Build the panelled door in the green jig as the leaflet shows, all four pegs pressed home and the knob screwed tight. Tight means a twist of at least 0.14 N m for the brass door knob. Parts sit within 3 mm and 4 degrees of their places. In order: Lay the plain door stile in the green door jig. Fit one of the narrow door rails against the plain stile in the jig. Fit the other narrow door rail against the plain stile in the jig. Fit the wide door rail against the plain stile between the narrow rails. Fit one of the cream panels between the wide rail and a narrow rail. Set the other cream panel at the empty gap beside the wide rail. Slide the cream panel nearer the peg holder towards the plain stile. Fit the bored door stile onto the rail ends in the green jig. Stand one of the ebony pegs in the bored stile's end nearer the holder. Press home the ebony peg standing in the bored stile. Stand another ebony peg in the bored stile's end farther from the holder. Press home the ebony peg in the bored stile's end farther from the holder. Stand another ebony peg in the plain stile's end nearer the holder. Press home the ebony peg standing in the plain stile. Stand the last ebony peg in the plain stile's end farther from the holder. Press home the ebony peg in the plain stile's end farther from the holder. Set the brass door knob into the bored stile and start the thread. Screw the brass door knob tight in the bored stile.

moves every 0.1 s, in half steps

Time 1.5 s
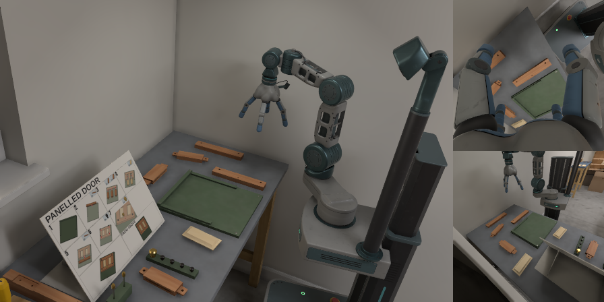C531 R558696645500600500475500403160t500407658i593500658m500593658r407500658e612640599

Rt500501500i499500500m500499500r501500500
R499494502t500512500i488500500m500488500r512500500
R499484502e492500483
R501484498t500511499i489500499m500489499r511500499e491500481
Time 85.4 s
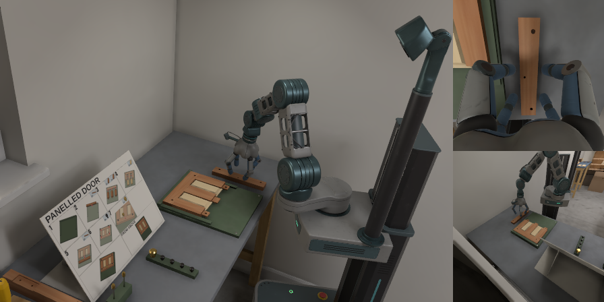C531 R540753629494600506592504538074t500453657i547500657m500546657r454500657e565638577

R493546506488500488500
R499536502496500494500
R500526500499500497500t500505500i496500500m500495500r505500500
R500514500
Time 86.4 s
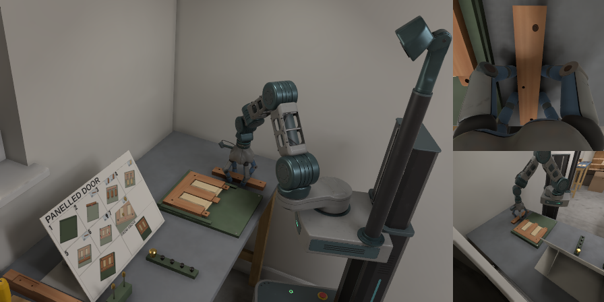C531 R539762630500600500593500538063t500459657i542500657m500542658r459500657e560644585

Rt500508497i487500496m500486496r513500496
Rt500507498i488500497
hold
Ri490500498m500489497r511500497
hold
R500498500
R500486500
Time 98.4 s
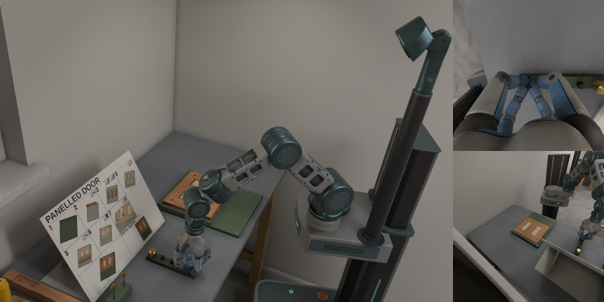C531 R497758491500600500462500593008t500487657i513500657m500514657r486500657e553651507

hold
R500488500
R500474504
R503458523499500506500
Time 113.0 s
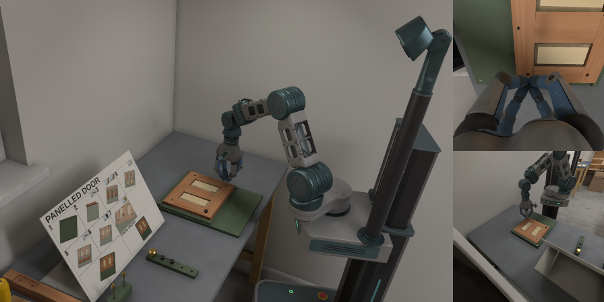C531 R525746608501600500463500593008t500487657i513500657m500515657r486500657e562640562

R500510496
R498520490
R498522490
R500518496
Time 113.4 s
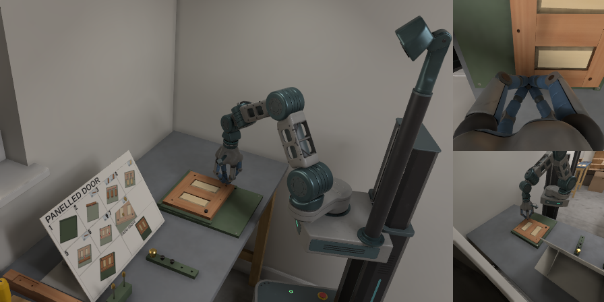C531 R525750606501600500463500593008t500487657i513500657m500515657r486500657e561641562

R501516498
R500514500
hold
hold
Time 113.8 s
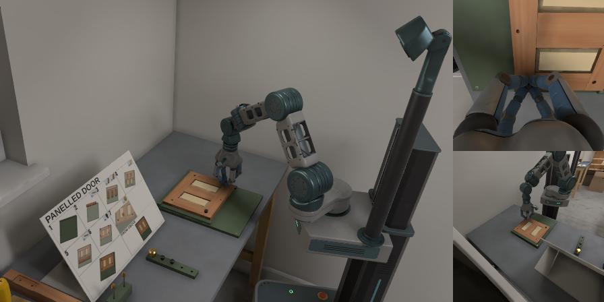C531 R525752606501600500463500593008t500487657i513500657m500515657r486500657e560642563

hold
R500506500t500515491i475501484m500475484r525501484
R501510503t500517490i473501481m500472481r528501481
R501514503i472501481r528501481
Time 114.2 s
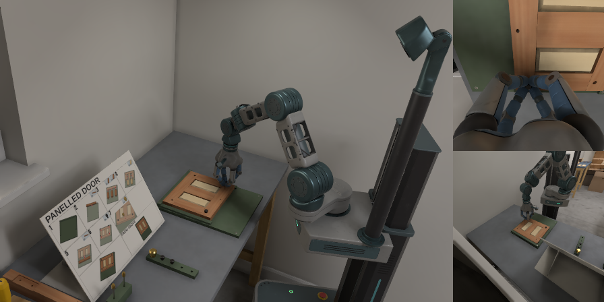C531 R525753606501600500463500593007t500488657i513500657m500514657r486500657e560642563

R501514503t500513493i479501487m500478487r522501487
R501510503t500504498i493500496m500492496r508500496
Rt500499500i501500500m500501500r499500500
R500508500t500497500i503500500m500503500r497500500
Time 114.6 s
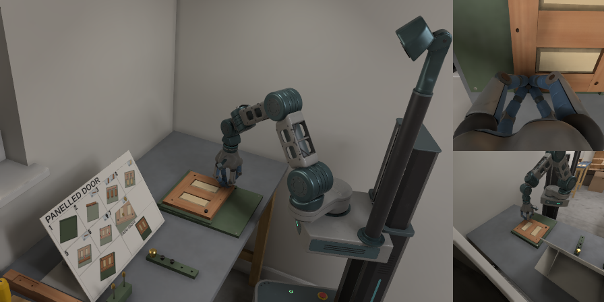C531 R525754606500600500463500593010t500486657i514500657m500515657r485500657e560642564

R500508500500500500500t500497500i503500500m500503500r497500500
hold
R500506500
R500496500i503500501m500503501r497500501
R500484500t500499500i499500499m500499499r502500499
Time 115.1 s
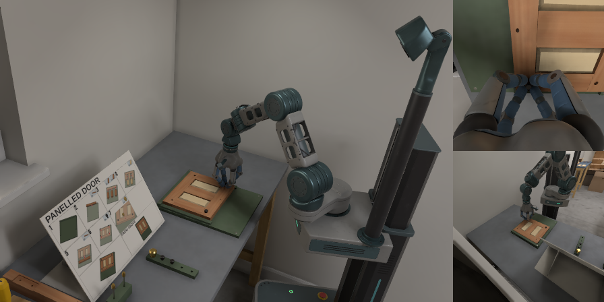C531 R525753606500600500462500593015t500484657i516500657m500518657r482500657e560642564

R500478500t500508496i486500493m500486493r514500493
R500480500t500516492i476500486m500476486r525500486
Rt500500501i501500502m500500502r499500502
R499496502t500501500i497500499m500497499r503500499
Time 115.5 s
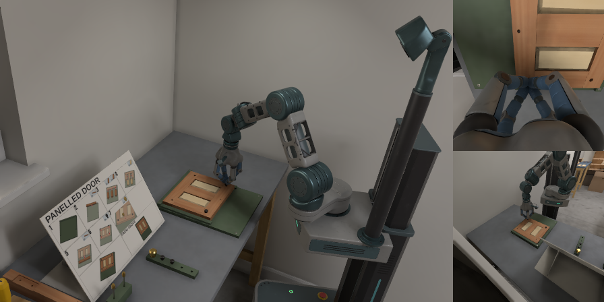C531 R525750606500600500463500593006t500488656i511500655m500512655r489500655e561641562

Rt500497503i505500504m500503504r496500504
Rt500502501i500500502m500499502r500500502
Rt500502501i499500502r501500502
Rt500505501i496500501m500496501r504500501
Rt500505500i495500500m500495500r505500500
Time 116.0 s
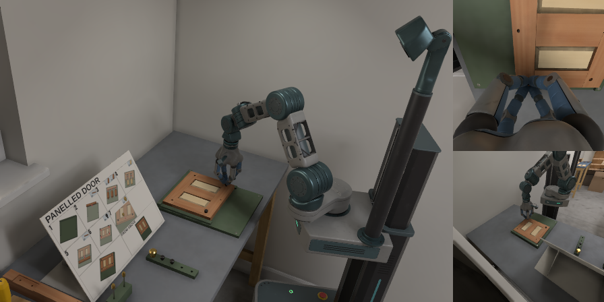C531 R525750606500600500463500593005t500488659i512500658m500513658r488500658e561641562

Rt500506500i494500500m500494500r506500500
Rt500506497i494500497m500494497r506500497
R500504500t500507497i492500496m500492496r508500496
R500510500t500508496i491500495m500491495r509500495
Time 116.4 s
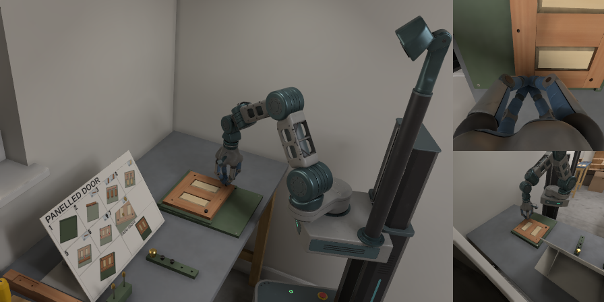C531 R525750606500600500462500593003t500489659i511500659m500511659r489500659e561641562

R500514500i491500496m500491496
R501518498t500510495i488500494m500488494r511500494
R501522498
R501526498r511500495
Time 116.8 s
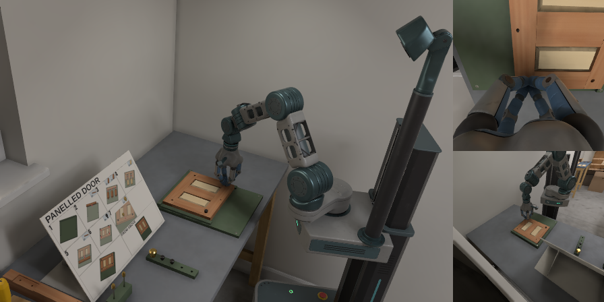C531 R525752606500600500462500593002t500490659i510500659m500511659r490500658e561641563

R500526500
R500518500t500509496
Rm500489495
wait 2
R500506500
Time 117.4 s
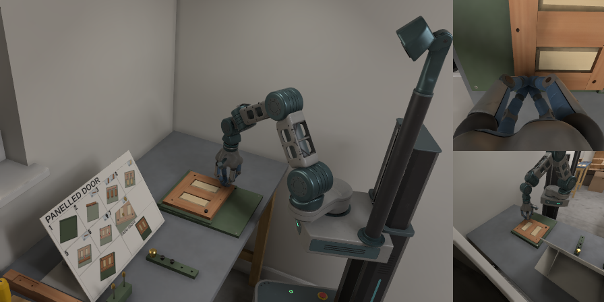C531 R525752606500600500462500593002t500490659i510500659m500511659r490500659e560642563

R499490497499500502500t500507497i491500496m500492496r509500496
R495464482500500509500t500503498i496500498m500496498r504500498
R488440459503500519500t500495499i504500499m500504499r495500499
R478444427505500533500t500489499i511500499m500510499r490500499
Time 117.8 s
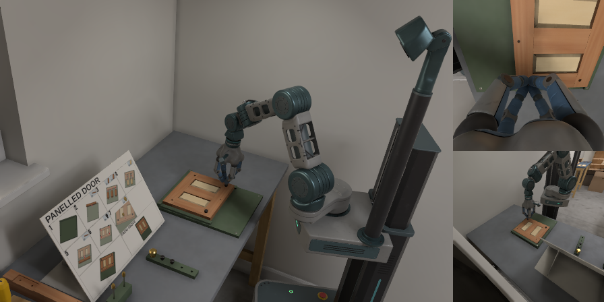C531 R522744601490599502463494593007t500487659i512500658m500513659r487500658e566638558

R468462402506500545500t500491499i509500499
R463474389505500546500t500494499
R462476384502500545500
R462480386497498536500
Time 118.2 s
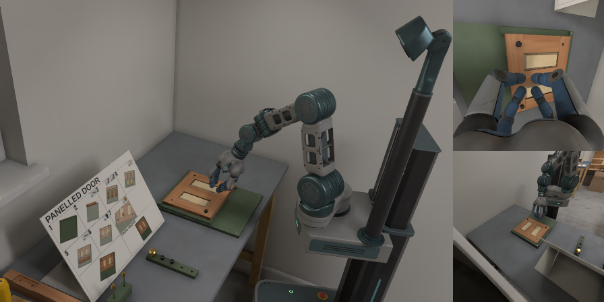C531 R514738577459591505467480592022t500479657i520500658m500521658r480500658e580631541

R461484388494498528500
R459488387492498518500
R460492385489496510500e514504469
R459496387485496504500e504508476
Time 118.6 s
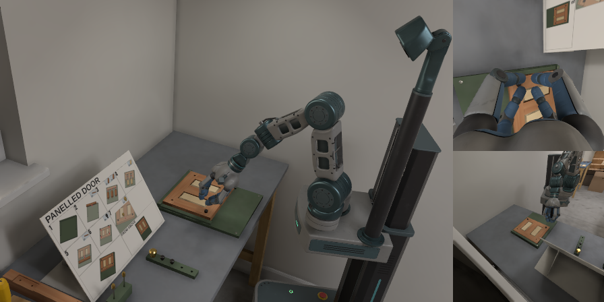C531 R505735552448586498468483593023t500479657i520500658m500521658r480500658e586630532

R459500387484496502500
R457504391486496498500
R458506393488496497500
R461506397488496497500
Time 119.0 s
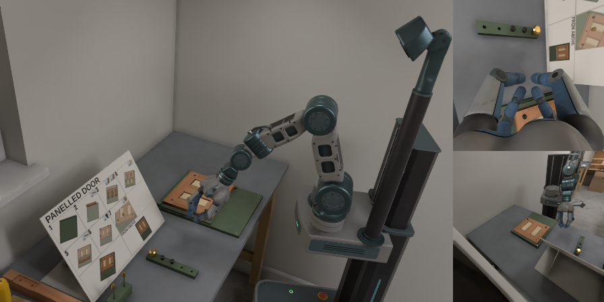C531 R496736528450586488465492593023t500479657i520500658m500521658r479500658e582632527

R464508400488496497500
R465510407489496495500
R467510417491496496500
R477506439495498498500
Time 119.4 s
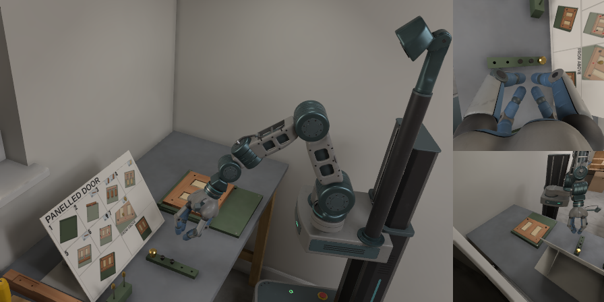C531 R488738509453586481463500593023t500479657i520500658m500521658r479500658e574635522

R486504463496498500500
R495502482
R497500497
hold
hold
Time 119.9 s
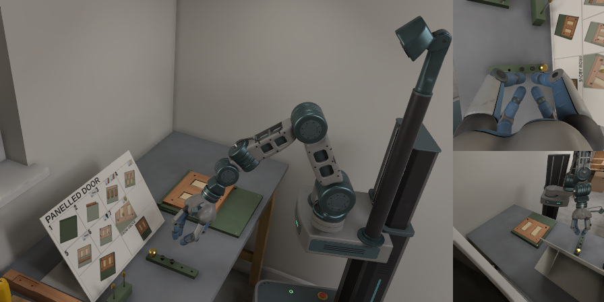C531 R487738506453586480462501593023t500479657i520500658m500521658r479500658e573636521

hold
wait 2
R495508496504500491500
R490516489507500479500
R480530482513500466500
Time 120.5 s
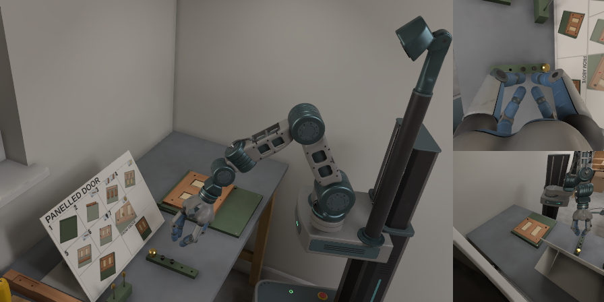C531 R486740505459590482462502593023t500479657i520500658m500521658r479500658e569637520

R475540478519500458500
R471546476520500456500
R474548475519500458500
R482548481515500467500
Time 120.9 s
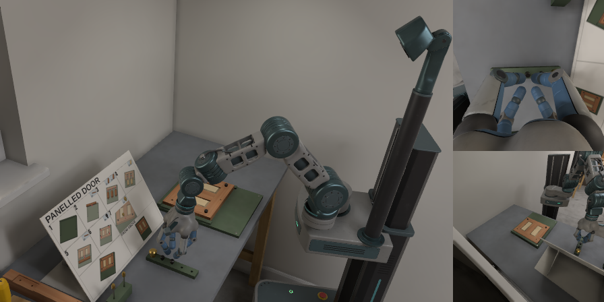C531 R482750500490599495463501593023t500479657i520500658m500521658r479500658e550649515

R490544489510500478500
R495534496
R498526499502500496500t500505500i494500499m500494499r506500499
R500514500
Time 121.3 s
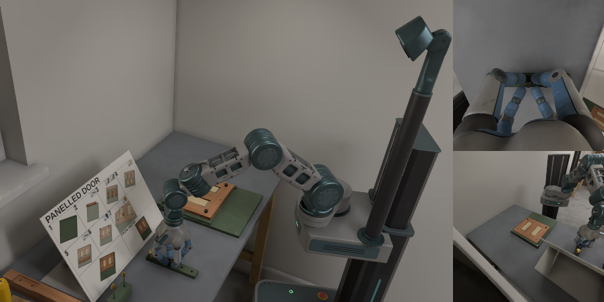C531 R480758499500600500463500593021t500480657i520500658m500520658r480500658e541657513

Rt500505500i494500500m500494500r506500500
Rt500505500i496500500m500495500r505500500
Rt500505500i501500500m500495500r499500500
Rt500501499i498500499m500498499r502500499
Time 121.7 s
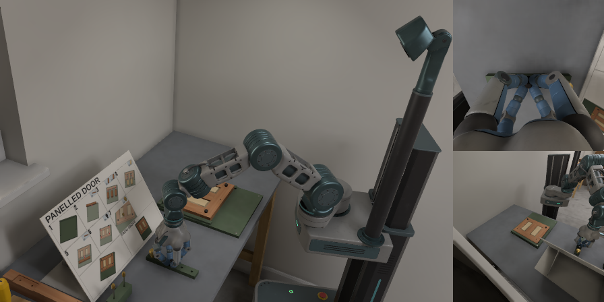C531 R480758498500600500463500593011t500485658i515500658m500515658r485500658e541657513

Rt500504497i491500495m500492495r509500495
Rt500509494i484500492m500485491r517500491
Rt500512493i482500490m500481489r519500489
Rt500511494m500482490r518500490
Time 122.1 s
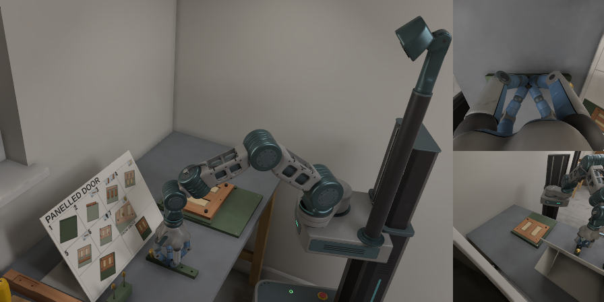C531 R480758499500600500463500593008t500486656i514500657m500514657r486500657e541657513

hold
hold
R500488500
R499476502499500502500
R498460519499500506500
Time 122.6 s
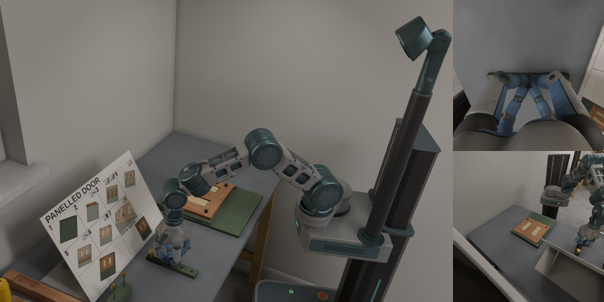C531 R480756499500600500463500593008t500487656i514500657m500514657r486500657e542656513

R497452540499500513500e536464518
R496456573497500521500e547458532
R496468597497500527500
R492476610496502529500
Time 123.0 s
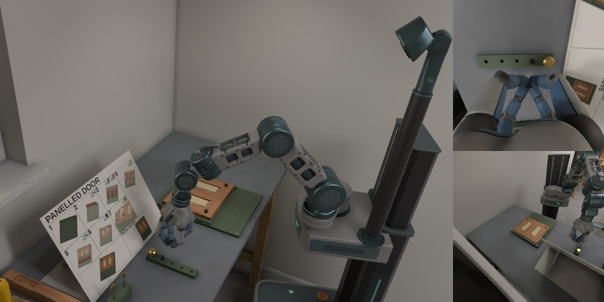C531 R479747513485599498463496593008t500487656i514500657m500514657r486500657e551647519

R491480612497500527500
R492482610498500519500
R491484608498500510500
R490488605499500502500
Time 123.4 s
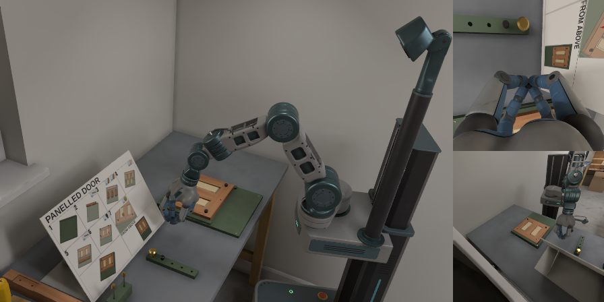C531 R477743536471596496464493593008t500487656i514500657m500514657r486500657e556641531

R489492602501500494500
R488496600503500484500
R488498600504500477500e453524551
R488498600503500473500e446532552
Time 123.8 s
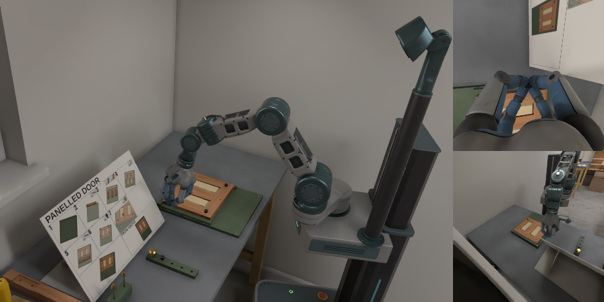C531 R475742558481598497463495593008t500487656i514500657m500514657r486500657e548644542

R488500595504500471500
R488508580504502476500
R492518562504502482500
R497522536502500490500
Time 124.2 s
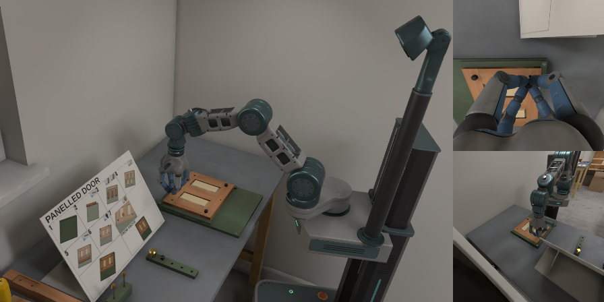C531 R473743576498600500463500593008t500487656i514500657m500514657r486500657e537651553

R498522514
R499514502
Rt500510495m499482490
Rm499482490
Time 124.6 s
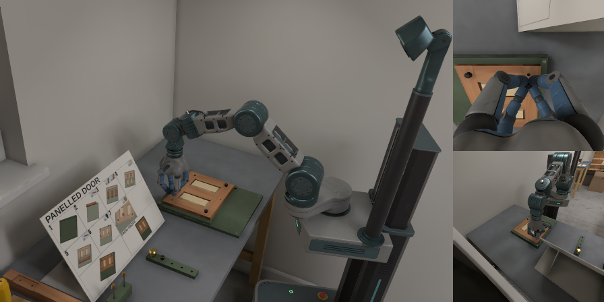C531 R473747577500600500463500593008t500487656i514500657m500514657r486500657e535653554

Rm499482490
Rm499482490
Rm498482490
Rm498482490
Rm498482490
Rm498482490
Rm498482490
R500502500m498482490
R497510497m498482490
R496520494m498482490
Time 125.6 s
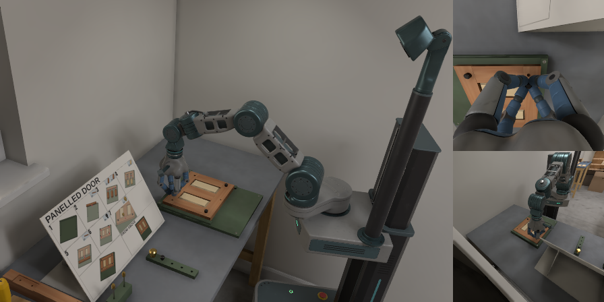C531 R473747577500600500463500593008t500486656i514500657m500514657r486500657e535653554

R496522494m498482490
R499520497m498482490
R501516498m498482490
R501512498m498482490
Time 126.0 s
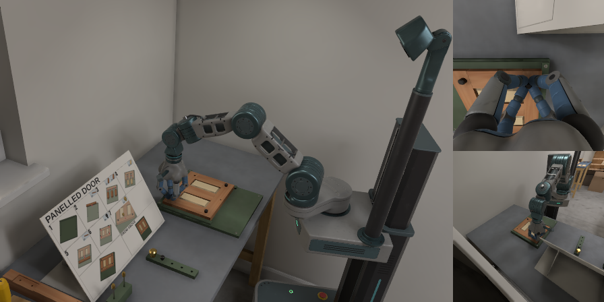C531 R472752576500600500463500593008t500486656i514500657m500514657r486500657e533655554

R500506500m498482490
Rm498482490
R500502500m498482490
Rm498482490
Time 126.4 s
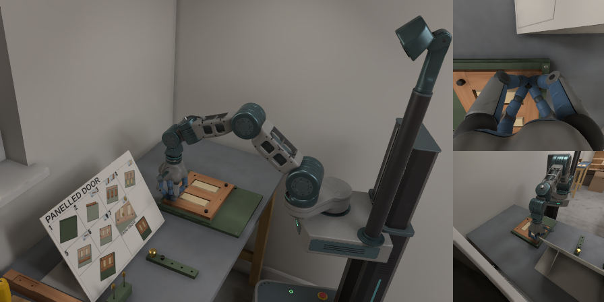C531 R472752576500600500463500593008t500486656i514500657m500514657r486500657e533655554

Rt499512494i480500489m498479488r521500488
R500506500t499516490i474500483m498473482r527500482
R500510500t499517490i473500483m498472481r528500482
R500512500t499517490m498472481
R500514500t500513493i479500488m498478487r522500487
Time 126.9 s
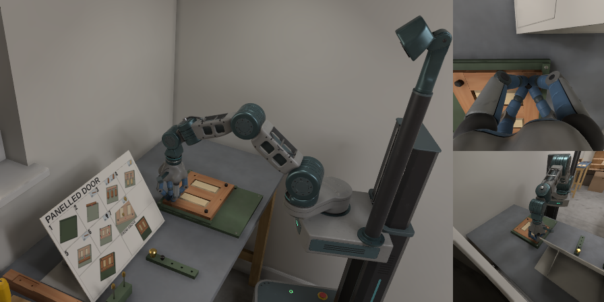C531 R472754576500600500463500593007t500487656i513500657m500513657r487500657e533656554

Rt500504498i493500496m499492496r508500496
Rt500499500i501500500m500501500r499500500
Rt500498500i503500500m500503500r497500500
Ri502500500
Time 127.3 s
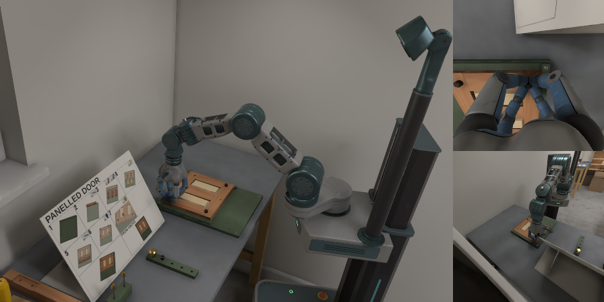C531 R472754576500600500463500593011t500485656i515500656m500515656r485500656e533656554

hold
R502506501t500499500
R502496501
R502486501i498500499m500498499r502500499
R500478500t500508496i486500493m500486493r513500493
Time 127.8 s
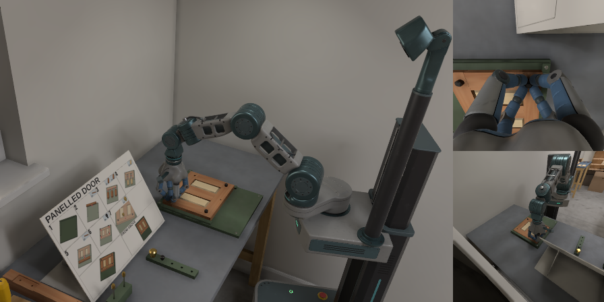C531 R472753576500600500463500593013t500484656i516500657m500516657r484500656e533655554

R500480500t500512494i480500489m500481489r519500489
R500488500t500512494i481500489m500481489r519500489
Rt500511494i482500488m500481488r518500489
Rt500497504i505500504m500504504r495500505
